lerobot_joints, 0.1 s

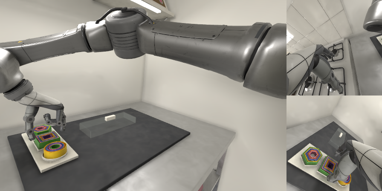R joints 95 44 -108 54 -86 100 -42, 702 -331 69, 1 -1 -100, -42 -91 1, 48, tips 11 7 134, 16 94 136, 7 47 74, -11 45 65. L joints 86 35 -57 105 58 -100 79, 674 1 254, 0 0 -100, -100 0 0, 104, tips 9 10 133, 25 -112 135, 7 -113 135, -11 -113 131. Torso joints 670. Base. Camera 291 8 320, 28 -93 -23, -95 -30 9
{"right_j1.pos": 95.2, "right_j2.pos": 44.3, "right_j3.pos": -108.3, "right_j4.pos": 54.4, "right_j5.pos": -86.4, "right_j6.pos": 100.1, "right_j7.pos": -41.9, "right_grip.pos": 46, "right_thumb_x.pos": 11.4, "right_thumb_y.pos": 6.9, "right_thumb_z.pos": 134.0, "right_index_x.pos": 16.4, "right_index_y.pos": 94.3, "right_index_z.pos": 135.8, "right_middle_x.pos": 7.2, "right_middle_y.pos": 47.2, "right_middle_z.pos": 73.7, "right_ring_x.pos": -10.7, "right_ring_y.pos": 45.0, "right_ring_z.pos": 64.9, "left_j1.pos": 86.3, "left_j2.pos": 34.9, "left_j3.pos": -57.1, "left_j4.pos": 104.9, "left_j5.pos": 58.0, "left_j6.pos": -100.2, "left_j7.pos": 79.5, "left_grip.pos": 100, "left_thumb_x.pos": 8.8, "left_thumb_y.pos": 9.9, "left_thumb_z.pos": 133.1, "left_index_x.pos": 24.9, "left_index_y.pos": -112.5, "left_index_z.pos": 134.8, "left_middle_x.pos": 6.5, "left_middle_y.pos": -112.5, "left_middle_z.pos": 135.3, "left_ring_x.pos": -11.4, "left_ring_y.pos": -113.2, "left_ring_z.pos": 131.3, "t1.pos": 670.1, "forward.pos": 0.0, "left.pos": 0.0, "turn_left.pos": 0.0}

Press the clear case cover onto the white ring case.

{"right_j1.pos": 97.4, "right_j2.pos": 48.5, "right_j3.pos": -108.6, "right_j4.pos": 60.2, "right_j5.pos": -88.5, "right_j6.pos": 98.7, "right_j7.pos": -45.4, "right_grip.pos": 39, "right_thumb_x.pos": 12.5, "right_thumb_y.pos": 13.1, "right_thumb_z.pos": 134.0, "right_index_x.pos": 16.4, "right_index_y.pos": 88.7, "right_index_z.pos": 135.8, "right_middle_x.pos": 7.2, "right_middle_y.pos": 47.2, "right_middle_z.pos": 80.0, "right_ring_x.pos": -10.7, "right_ring_y.pos": 43.2, "right_ring_z.pos": 71.3, "left_j1.pos": 86.3, "left_j2.pos": 34.9, "left_j3.pos": -57.1, "left_j4.pos": 104.9, "left_j5.pos": 58.0, "left_j6.pos": -100.2, "left_j7.pos": 79.5, "left_grip.pos": 100, "left_thumb_x.pos": 8.8, "left_thumb_y.pos": 9.9, "left_thumb_z.pos": 133.1, "left_index_x.pos": 24.9, "left_index_y.pos": -112.5, "left_index_z.pos": 134.8, "left_middle_x.pos": 6.5, "left_middle_y.pos": -112.5, "left_middle_z.pos": 135.3, "left_ring_x.pos": -11.4, "left_ring_y.pos": -113.2, "left_ring_z.pos": 131.3, "t1.pos": 670.1, "forward.pos": -0.1, "left.pos": 0.0, "turn_left.pos": 0.0}
